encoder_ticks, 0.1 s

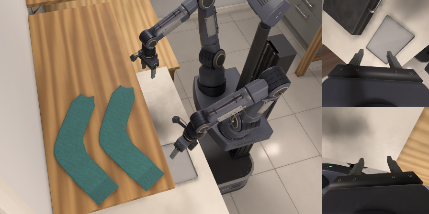R joints -25 12 -18 104 -17 67 -6, 407 -215 173, 0 1 -100, 35 -94 -1, 69. L joints -91 10 -97 117 -10 42 -62, 413 264 172, 34 0 -94, -82 -50 -30, 70. Torso joints 463. Base. Camera 724 866 1466, -20 -54 -82, -95 30 3
1769,2187,1845,3234,1853,2815,1977,69,1011,2167,939,3384,1934,2525,1342,70,463,0,0,2048

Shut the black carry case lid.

done
